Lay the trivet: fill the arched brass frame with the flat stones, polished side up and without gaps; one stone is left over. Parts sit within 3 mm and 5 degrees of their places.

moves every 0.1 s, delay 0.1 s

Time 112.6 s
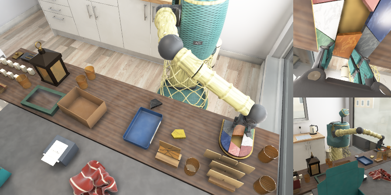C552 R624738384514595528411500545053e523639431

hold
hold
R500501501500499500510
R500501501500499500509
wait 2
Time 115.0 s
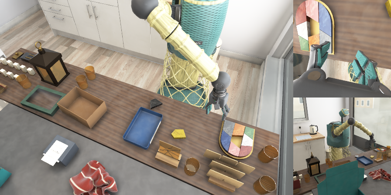C552 R587724398514598483423522560077e493597455

R444498524495510503500e492465535
R443500523499509504500e486477529
R442501523501509505500e481484526
R442503523503510507500e478490522
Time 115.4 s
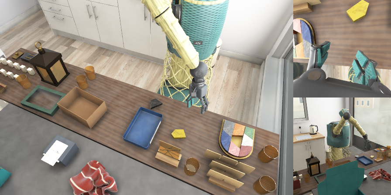C552 R561723408508595471431527568077e489580472

R443504523505510508500e478494519
R443506523507510508500e479496517
R442507523509510509500
R442508523508510510500
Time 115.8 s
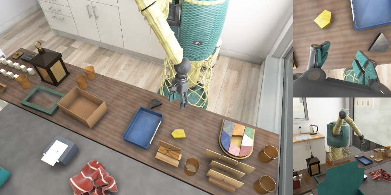C552 R535725418496597476440517578077e478576481

R444508522506510511500
R451509520504509510500
R459510516502507508500
R471512510501505506500
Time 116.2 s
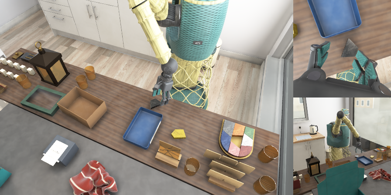C552 R511728428480597485451503587077e473575486

R484513505500503504500
R493511502
R498507501
R499504500
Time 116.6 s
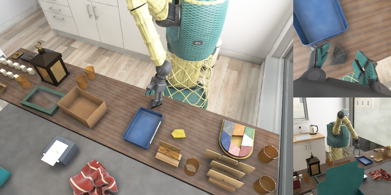C552 R502734431474596487455501589077e474576485

R500503500
hold
hold
hold
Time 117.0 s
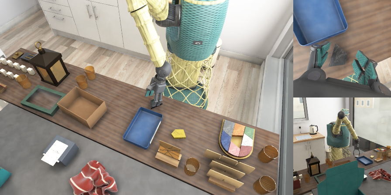C552 R502735431474596487455500589077e474577483

R500504499500501501487
R501509499500502501500
R502511499500502500500
R501509499
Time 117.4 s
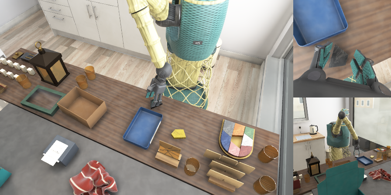C552 R502737430473595487457500590064e476578481

R500507500
R500504500
hold
R500500500
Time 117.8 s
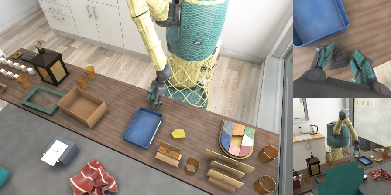C552 R502740430473596487457500590064e476580478

R500500500500500500460
R500500500500500500460
R501500500500500500460
R501499500500500500460
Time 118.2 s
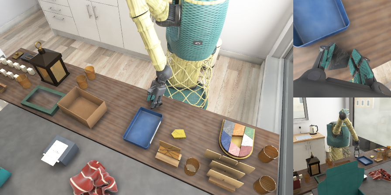C552 R502741430473596487457500590052e476580478

R500499500500500500490
R500500500500500500490
R500500500500500500490
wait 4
R501493500
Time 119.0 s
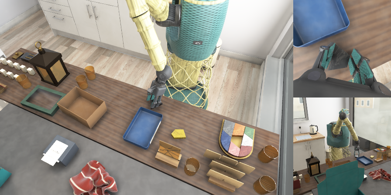C552 R502741430473596487457500590052e476580478

R502486499
R507478497
R514475492500498500500
R525479483500495501500
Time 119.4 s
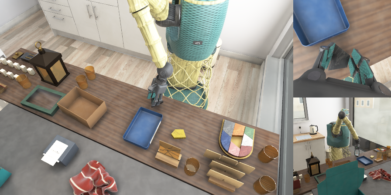C552 R504734429473596487457500590052e476577482

R536485476500493501500
R546489471500492500500
R550490468500492499500
R551490467500491499500
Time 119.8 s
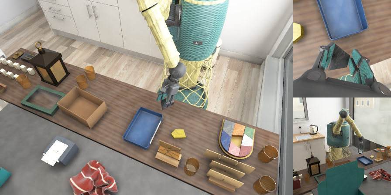C552 R522727418474595485448499585052e484575479

R551492467500491500500
R552493466499491500500
R553494466499491500500
R552495467499491499500
